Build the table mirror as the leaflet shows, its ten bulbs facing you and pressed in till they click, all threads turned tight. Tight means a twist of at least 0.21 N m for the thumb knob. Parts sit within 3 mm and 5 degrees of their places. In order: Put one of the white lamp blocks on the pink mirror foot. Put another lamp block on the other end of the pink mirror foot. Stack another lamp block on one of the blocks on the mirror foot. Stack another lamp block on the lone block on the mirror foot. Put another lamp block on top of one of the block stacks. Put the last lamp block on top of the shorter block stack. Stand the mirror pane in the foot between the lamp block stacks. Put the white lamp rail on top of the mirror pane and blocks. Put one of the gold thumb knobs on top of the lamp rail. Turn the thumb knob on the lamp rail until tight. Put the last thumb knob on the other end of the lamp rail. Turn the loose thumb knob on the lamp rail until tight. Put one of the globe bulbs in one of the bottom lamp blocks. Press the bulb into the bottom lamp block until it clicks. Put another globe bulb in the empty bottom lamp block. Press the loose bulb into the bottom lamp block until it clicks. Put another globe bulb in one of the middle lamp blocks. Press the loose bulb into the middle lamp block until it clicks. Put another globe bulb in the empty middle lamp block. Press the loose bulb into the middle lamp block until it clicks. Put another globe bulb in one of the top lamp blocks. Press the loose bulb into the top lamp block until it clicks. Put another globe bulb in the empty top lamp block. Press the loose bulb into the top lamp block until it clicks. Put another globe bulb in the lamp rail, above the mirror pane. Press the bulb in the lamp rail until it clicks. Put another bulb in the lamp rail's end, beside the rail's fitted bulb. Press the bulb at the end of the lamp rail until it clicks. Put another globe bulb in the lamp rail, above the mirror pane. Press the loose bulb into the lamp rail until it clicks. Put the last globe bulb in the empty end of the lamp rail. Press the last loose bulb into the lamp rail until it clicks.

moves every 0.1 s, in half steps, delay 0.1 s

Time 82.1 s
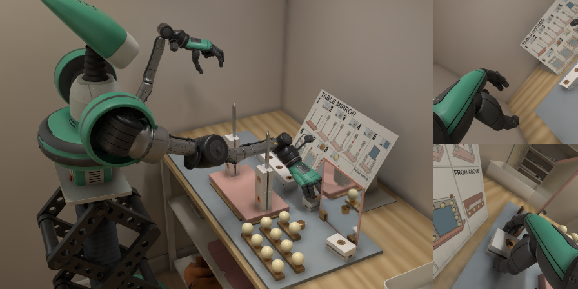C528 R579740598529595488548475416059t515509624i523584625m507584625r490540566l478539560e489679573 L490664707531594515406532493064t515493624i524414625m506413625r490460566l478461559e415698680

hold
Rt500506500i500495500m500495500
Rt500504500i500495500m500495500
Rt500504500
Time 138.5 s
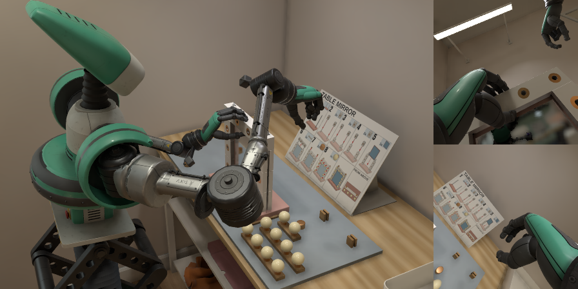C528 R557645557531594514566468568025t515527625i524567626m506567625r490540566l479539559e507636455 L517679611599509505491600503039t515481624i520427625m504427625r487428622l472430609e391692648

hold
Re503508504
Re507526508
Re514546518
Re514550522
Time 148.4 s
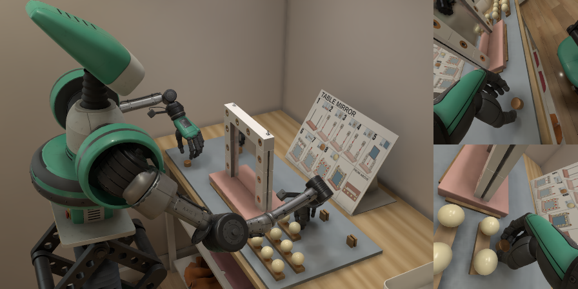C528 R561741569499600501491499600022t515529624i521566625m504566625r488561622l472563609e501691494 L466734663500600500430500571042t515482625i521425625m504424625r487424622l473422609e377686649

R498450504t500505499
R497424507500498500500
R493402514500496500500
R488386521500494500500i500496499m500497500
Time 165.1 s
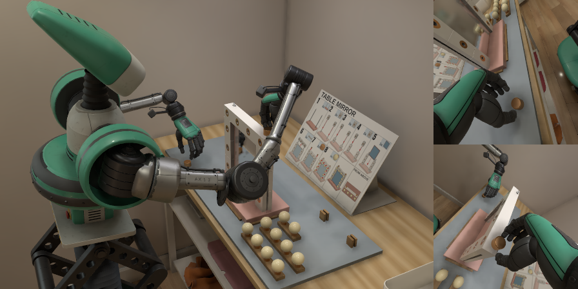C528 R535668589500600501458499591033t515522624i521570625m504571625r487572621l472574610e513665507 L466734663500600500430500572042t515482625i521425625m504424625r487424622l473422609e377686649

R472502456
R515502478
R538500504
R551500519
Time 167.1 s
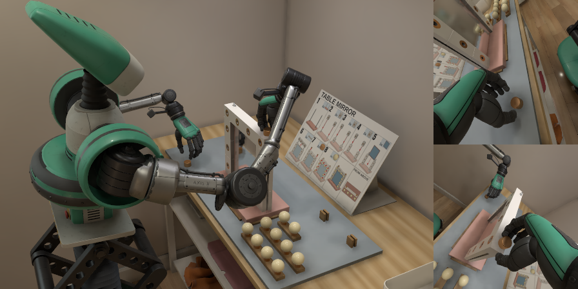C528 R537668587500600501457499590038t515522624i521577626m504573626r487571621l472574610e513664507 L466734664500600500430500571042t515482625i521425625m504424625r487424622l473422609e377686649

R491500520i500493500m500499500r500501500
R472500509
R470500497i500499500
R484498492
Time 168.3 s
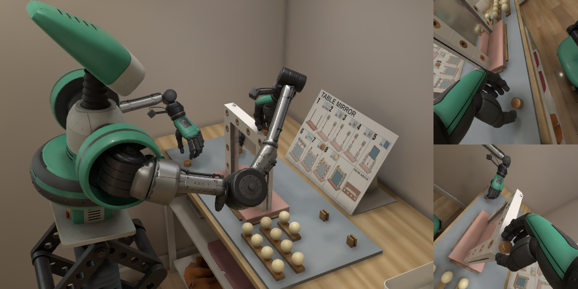C528 R529668584501600501458499591034t515522624i521571625m504571625r487574622l472574610e513669501 L466734664500600500430500571042t515482625i521425625m504424625r487424622l473422609e377686649

R533498505
R553500518r500494499
R556502522r500491499
R558502523r500494499
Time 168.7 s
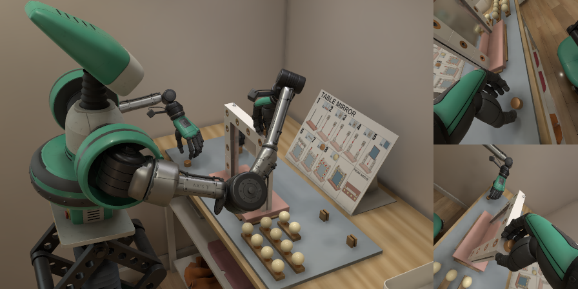C528 R534668585500600501457499590037t515522624i521571625m504578627r487573622l472574610e513666504 L466734664500600500430500571042t515482625i521425625m504424625r487424622l473422609e376686649

R538498522m500493498r500499500
R507498523i499494499m500497499r500502500
R463498509i499494499m500499500
R422498483m500501500
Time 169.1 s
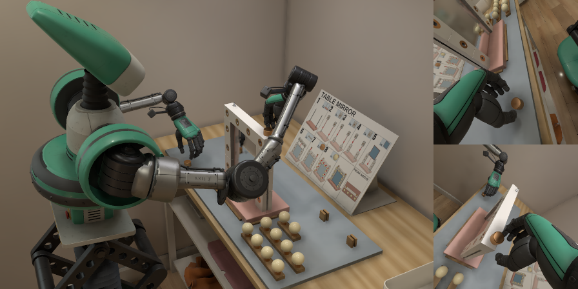C528 R539668589500600501458499591034t515522624i521572625m504570625r488571621l472574610e513664508 L467734663500600500430500572042t515482625i521425625m504424625r487424622l473422609e377686649

R421500461i499500500
R451500453i500501500
R496500467
R528500491
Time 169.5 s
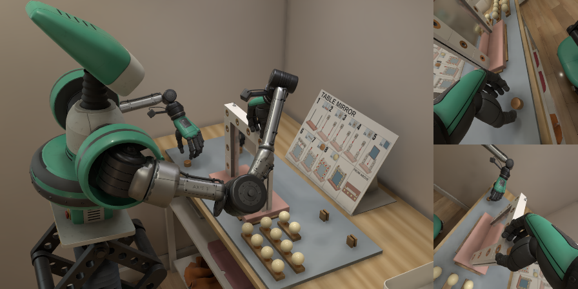C528 R526668583501600502458499591034t515522624i520571625m504571625r488572621l472574610e513670501 L466734663500600500430500571042t515482625i521425625m504424625r487424622l473422609e377686649

R547500513
R556502522
R556506522r499494500
R556504522
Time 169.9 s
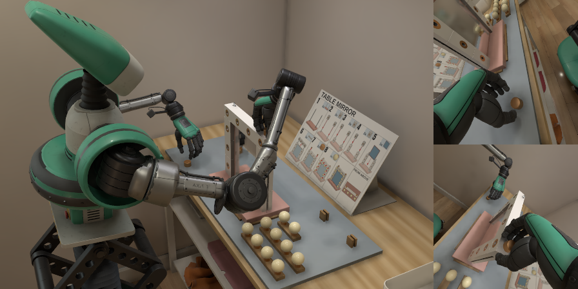C528 R532667584500600502457499590036t515522624i521571625m505575626r488574621l472574610e513667503 L466734664500600500430500571042t515482625i521425625m504424625r487424622l473422609e377686649

R538500522m499493499r500499500
R507500523i499494499m500497500r500501500
R463498509i500494499m500499500
R422498483i500498500m500501500
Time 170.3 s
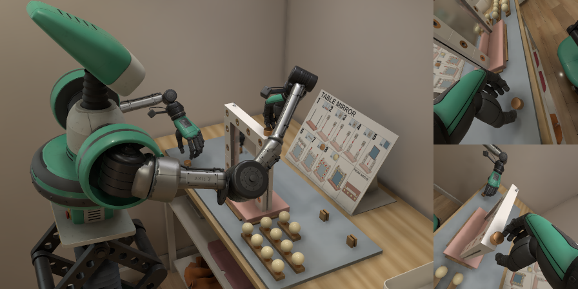C528 R539668589500600501458499591034t515522624i521571625m504570625r487571622l472574610e513664508 L467734663500600500430500572042t515482625i521425625m504424625r487424622l473422609e377686649

R419498460i500500501m500501500
R452500451
R496500465i500501500
R530500492
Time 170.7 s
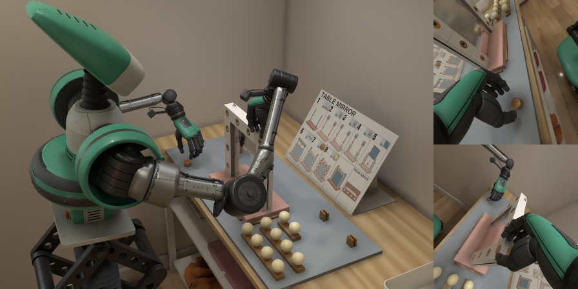C528 R526668582501600502458499591034t515522624i521571626m504571625r487572622l472574610e512670500 L466734663500600500430500571042t515482625i521425625m504424625r487424622l473422609e377686649

R545502512
R554502521
R556504522r499493499
R558502523r500495499
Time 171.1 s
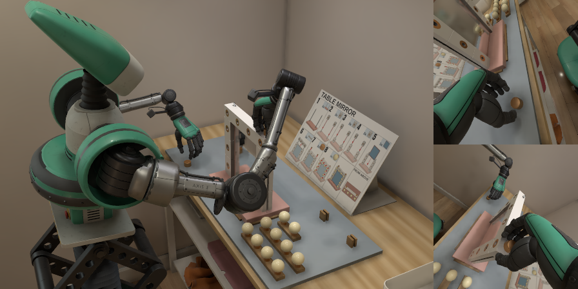C528 R533668585500600501457499590037t515522624i521571625m504577626r487573622l472574610e513666505 L466734664500600500430500571042t515482625i521425625m504424625r487424622l473422609e376686649

R538500522m500493499r500499500
R507498523i499494499m500498499
R479498517i500494499r500501500
R468498503i500498500m500501500
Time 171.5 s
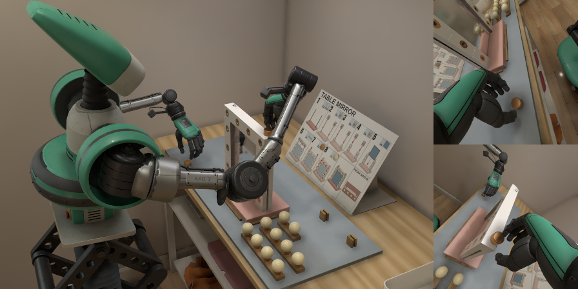C528 R539668589500600501458499591034t515522624i521572625m504570625r487571621l472574610e513663509 L467734663500600500430500572042t515482625i521425625m504424625r487424622l473422609e377686649

R475500493
Ri500501500
Ri500501500
hold
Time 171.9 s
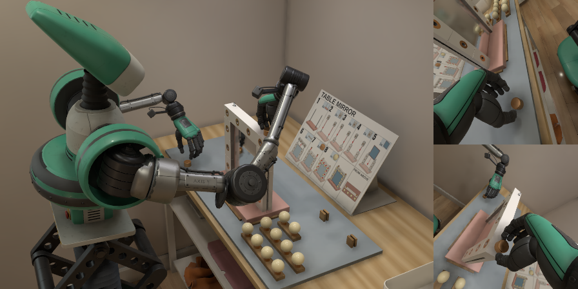C528 R535668589501600501458499591034t515522624i521571625m504571625r487572621l472574610e513665507 L466734663500600500430500571042t515482625i521425625m504424625r487424622l473422609e377686649

hold
R501498498500498500500t500503500i500498500m500498500r500498500l500498500
R502498496t500508500i500492500m500492500r500492500l500492500
Rt500512500i500488500m500488500r500489500l500488500
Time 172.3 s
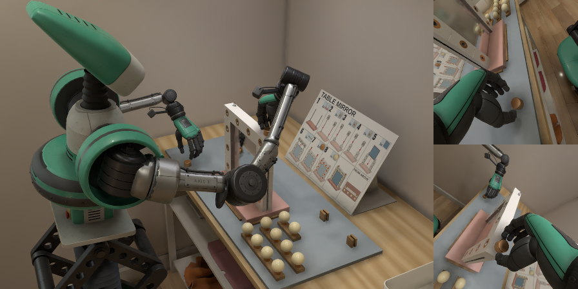C528 R535668589500600501457499590032t515523624i521570625m504570625r487570621l472572610e513665507 L466734663500600500430500571042t515482625i521425625m504424625r487424622l473422609e377686649

Rt500511500i500488500m500488500r500489500l501489500
Rt500506498i500497498m500501499r500497500l501498500
R501502498498502499500t502521492i499490495m500499497
R501502498500508500500t504535484i499484493m501495496
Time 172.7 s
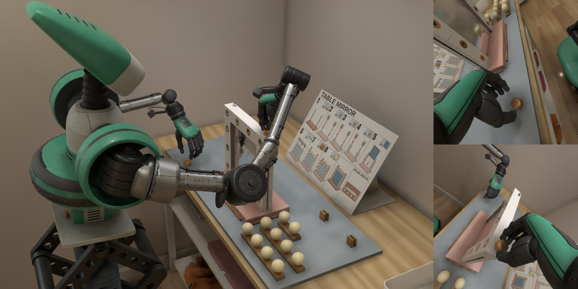C528 R535668588500600501457499590022t515528625i521565626m504564625r487560621l473562610e513665507 L466734663500600500430500571042t515482625i521425625m504424625r487424622l473422609e377686649

R500500500500516500500t503527489i499485495m501495498
R499498502500526500500t503526489i499483494m501494497
R499498502500532500500t504528488i498481493m500492497
R499498502500536500500t506532485i498479492m500491496
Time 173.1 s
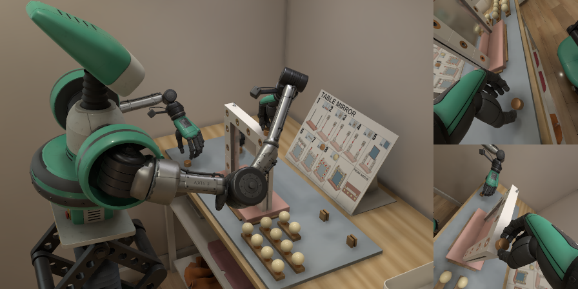C528 R535668588500600501469500595020t514531623i522566625m504565625r487561621l473564610e513667505 L466734663500600500430500571042t515482625i521425625m504424625r487424622l473422609e377686649

R499498502500538500500
R501498503500538500500
R501498503500538500500e500504480
R501498503500538500500
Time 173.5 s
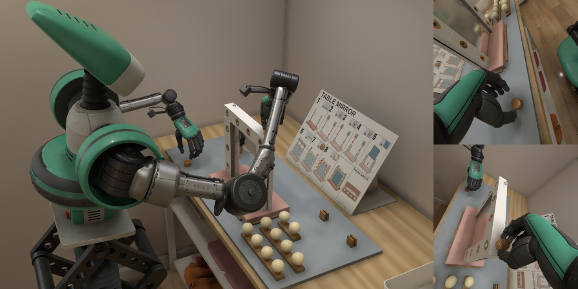C528 R535668588500600500490500600019t514531623i521566625m504565624r487561621l473564610e513669502 L466734663500600500430500571042t515482625i521425625m504424625r487424622l473422609e377686649

R501498503500538500500
R502498501502538501500
R502498501500538500500
R502498501500538500500
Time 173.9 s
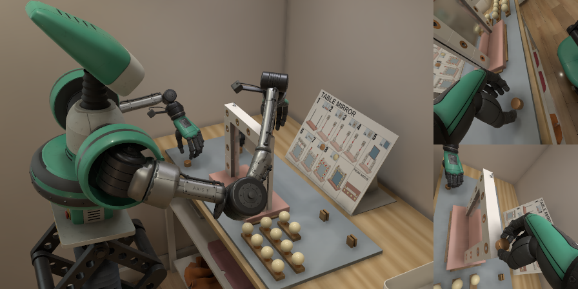C528 R535668588500600501516499599019t514531623i521566625m504565624r487561621l473564610e513670499 L466734663500600500430500571042t515482625i521425625m504424625r487424622l473422609e377686649

R501498503500538500500
R502498501500540500500
R502498501500540500500
R502498501498538499500
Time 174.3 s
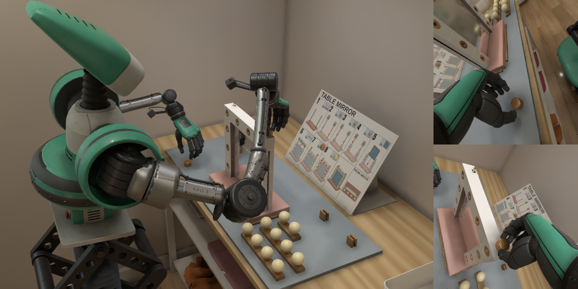C528 R534668588499600501543499590019t513531623i521566625m504565624r487561621l473564610e512670499 L466734663500600500430500571042t515482625i521425625m504424625r487424622l473422609e377686649

R502498501498538499500t509532485
R502496501500538500500
R502496501501538498500
R502496501501538498500t511532485
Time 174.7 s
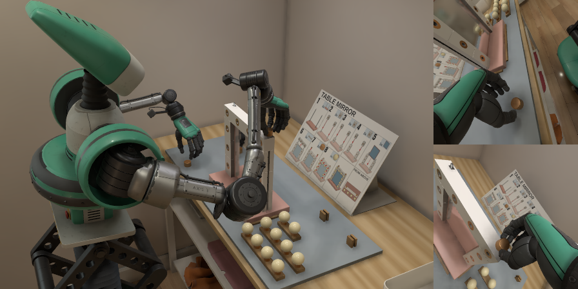C528 R534668588499600501565500576019t511531623i522566625m504565624r487561621l473564610e512670501 L466734663500600500430500571042t515482625i521425625m504424625r487424622l473422609e377686649

R502496501500538500500
R503496499500534500500
R503496499500526500500t512532485i498479492
hold
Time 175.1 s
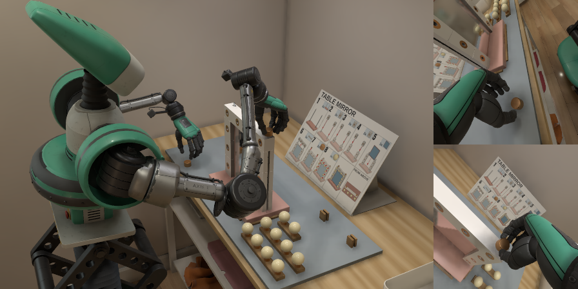C528 R534668588500600501580500559019t511532623i522566625m504565624r487561621l473564610e512670504 L466734663500600500430500571042t515482625i521425625m504424625r487424622l473422609e377686649

R503496499500506500500
Rt513532485
hold
hold
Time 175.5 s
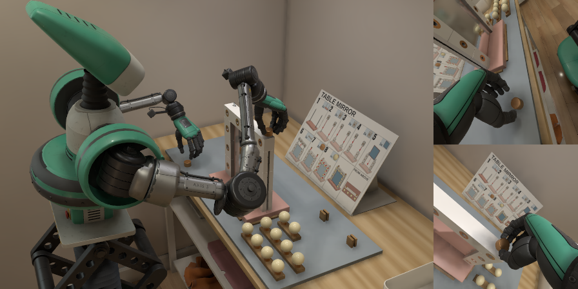C528 R534668588499600501582500557019t512532623i521566625m504565624r487561621l473564610e512669504 L466734663500600500430500571042t515482625i521425625m504424625r487424622l473422609e377686649

R503496499500510500500t514544474i499471487m501487495
R503496499500518500500t514546471i499469486m501486495
R501496498498522499500t515549468i499466484m501483494r500499500l500498500
R501496498499524497500r500497500l500497500
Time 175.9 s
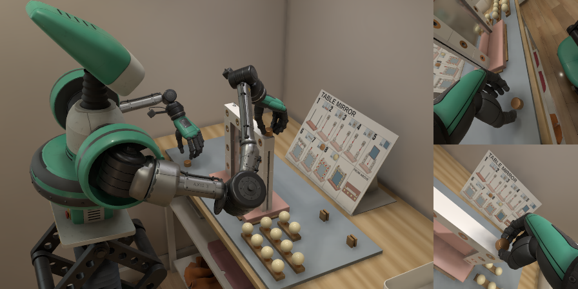C528 R534668588499600501586500551019t513532623i520566625m504565625r487561621l473564610e512669506 L466734663500600500430500571042t515482625i521425625m504424625r487424622l473422609e377686649

R503496499500524500500
R502496501500524500500e506484507
R502498501500524500500e507476503
R503498499501522498500
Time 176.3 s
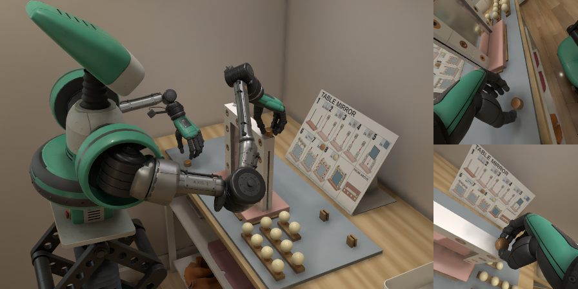C528 R534668588499600501592500539018t513532623i523566625m505565625r487559621l473561610e512668507 L466734663500600500430500571042t515482625i521425625m504424625r487424622l473422609e377686649

R503496499500516500500
hold
Rt516548468i497465483m500483492
hold
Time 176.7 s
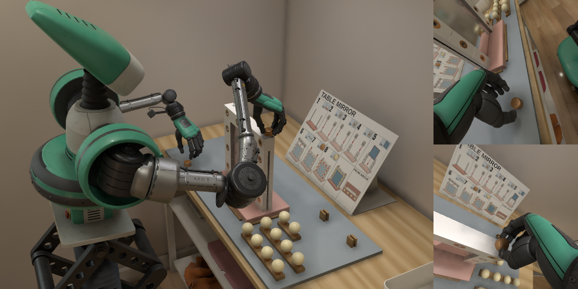C528 R534668588499600500596501530018t512532623i523566625m505564625r487559621l473561610e513665508 L466734663500600500430500571042t515482625i521425625m504424625r487424622l473422609e377686649

hold
R503498499501508498500e506488496
R503498499501514498500e507482499
R503496499501516498500t517549468
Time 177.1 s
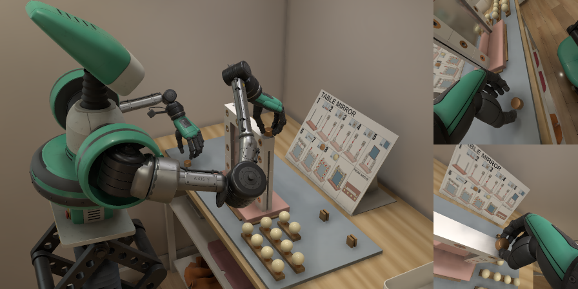C528 R534668588500600501596500527018t512532623i522566625m503564625r487558621l473561610e513664508 L466734663500600500430500571042t515482625i521425625m504424625r487424622l473422609e377686649

R503496499500516500500e503484504
R503498499500512500500
hold
hold
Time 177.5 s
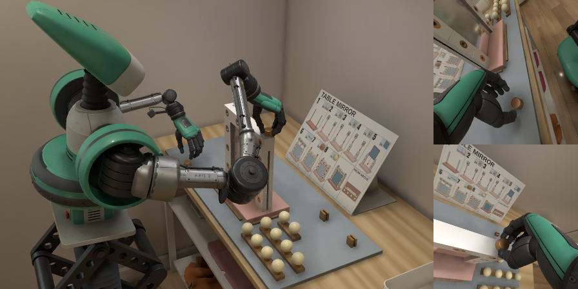C528 R534668588499600501598501520018t514532623i522566625m503564625r487558621l473561610e514662508 L466734663500600500430500571042t515482625i521425625m504424625r487424622l473422609e377686649

hold
R503496499 L500508500
L500520500
L498530499500498500500
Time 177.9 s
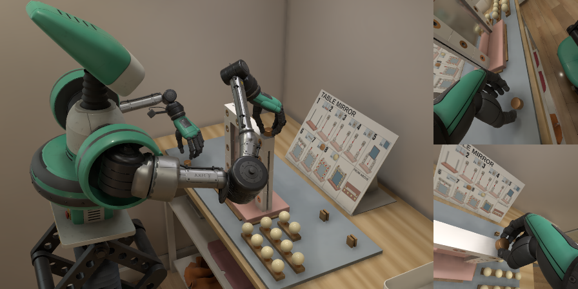C528 R534668588499600501598500520018t514532623i522566625m503564625r487558621l473561610e514662508 L466735663500600500430500571042t515482625i521425625m504424625r487424622l473422609e377686649

L499534497
L499534497
L499526497
L500514500
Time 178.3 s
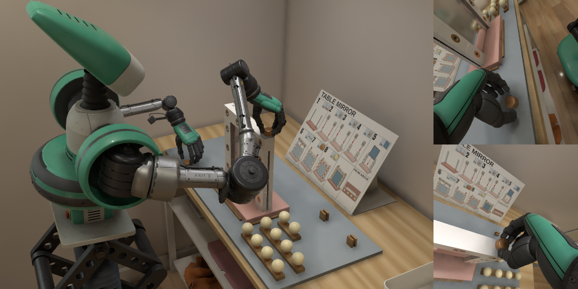C528 R534668588499600501598500520018t514532623i522566625m503564625r487558621l473561610e514662508 L466741663500600500429500571042t515482625i521425625m504424625r487424622l473422609e377688647

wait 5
L501500498
hold
hold
hold
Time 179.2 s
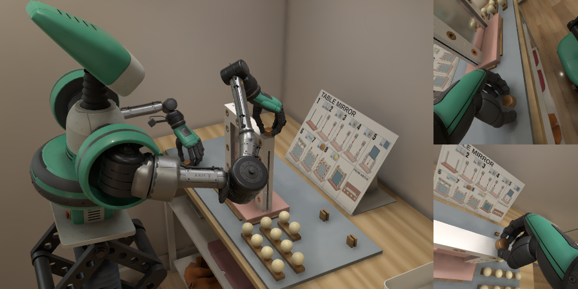C528 R534668588499600501598500520018t514532623i522566625m503564625r487558621l473561610e514662508 L466743663500600500429500571042t515482625i521425625m504424625r487424622l473422609e377689647

Rt509528488i498481493m501491496 Lt500495500i500505500m500505500r500505500l500505500
Rt500499500i500499500m500499500
Ri500501500m500501500r500501500l500501500 Lt500495500i500505500m500505500r500505500l500505500
Rt500499500i500502500m500501500r500502500l500502500 Lt500495500i500505500m500505500r500505500l500505500
Ri500502500m500502500r500503500l500503500 Lt500496500i500504500m500505500r500505500l500505500
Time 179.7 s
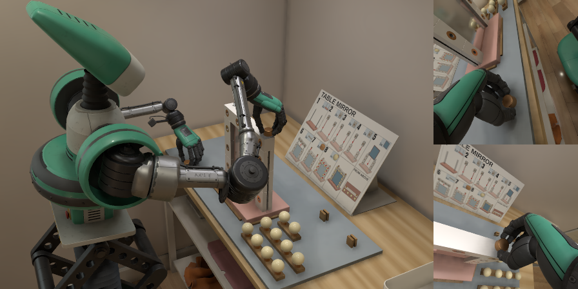C528 R534668588499600501598500519023t514528624i522568626m503565626r487559621l473562610e514662508 L466743663500600500429500571030t515476625i521431625m504431625r487430622l473428609e377689647

Rt501500499i500503500m500503500r500504500l500504500 Lt500495500i500505500m500505500r500505500l500505500
Rt501492500i500508500m500508500r500512500l500512500 Lt500495500i500505500m500505500r500505500l500505500
Rt501490501i499506500m500506500r500511500l500510500 Lt500499500i499500500m500505500r500505500l500505500
Rt501493501i499502500l500507499 Lt500498500i500501500m500501500r500505500l500505500
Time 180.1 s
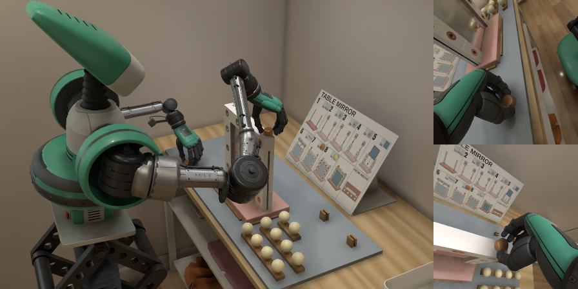C528 R535668588500600501598500519036t515522624i522575626m503572626r487570621l473573610e514662509 L466743663500600500429500571023t515473625i521434626m504436626r487437622l473435609e377689647

Rt500499501i499498500m501500500 Lt501493498i500503499r500504500
Rt500501500 Lt501488497i500506499m500501499
Lt501490498i500505499
R501490498e504488495 L500490500i500506499m500504499l500501500
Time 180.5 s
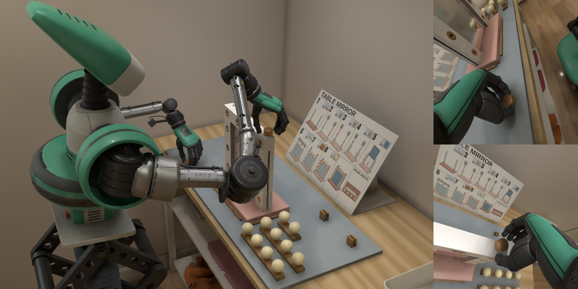C528 R534668588500600501598500519037t515521624i521573626m504572626r487573621l473575609e514662509 L466743663500600500429500571021t515471624i521434626m504435626r487441622l473438609e377689647

R502474496500498500500e508470493 L500476500t500492498m500504498
R513454482501490494500e516450466 L504450497i499507498
R529442456502476486500e521438422 L511424492
R548442427503464479500e517448384 L520398485500502500500t500491497m500503499
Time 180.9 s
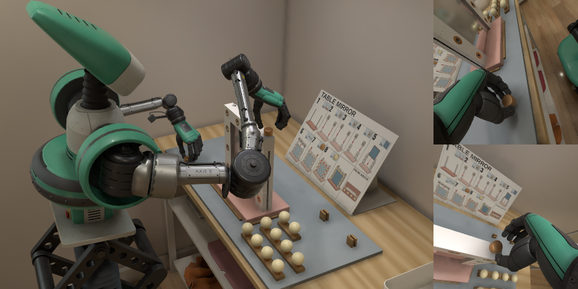C528 R537660585504600501596496526037t515521624i521573626m504572626r487573621l473575609e517653502 L467734663500600500429500571021t515472625i521435625m504436625r487441622l473439609e377686649

R558446410503456475500e505474367 L528384478500504500500i500505499
R562452405504452473500e491496365 L535378477t501490498
R562456405503452470500e478516373 L535380477500504500500
R559458413504456473500 L535380477500506500500t501490498i500507498
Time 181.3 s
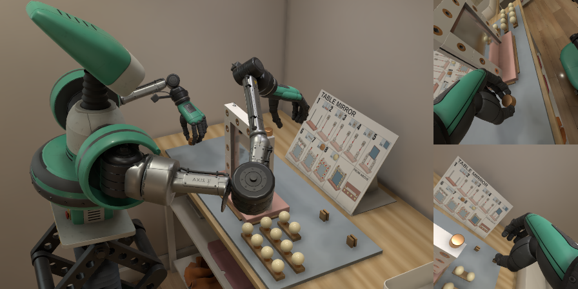C528 R550650567521597507581478554037t515521624i521573626m504572626r487573621l473575609e516651476 L473711658500600500431500573021t515471624i521435626m504436625r487441622l473439609e382681654

R548464425502462477500 L534380479
R533476449501474483500 L535380477498504499500
R516488476 L537380478498504499500
L541384475498508499500
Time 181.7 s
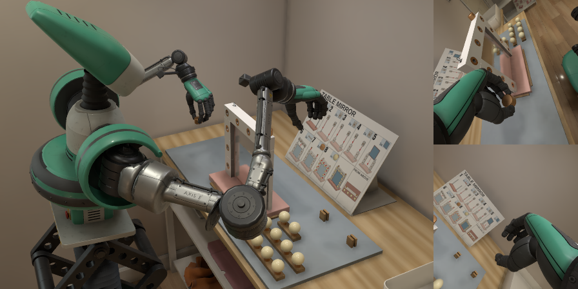C528 R557645556532594514566468568037t515521624i521573626m504572626r487573621l473575609e511652462 L480687654500600500434500575021t515471624i522435626m504436625r487441622l473439609e394674659

L549386472498510499500e593464513
L564396468498514499500t500489497m501504499e601452510
L580412462500520500500t500488497i499507498e607440502
L594436456501526498500e613438491
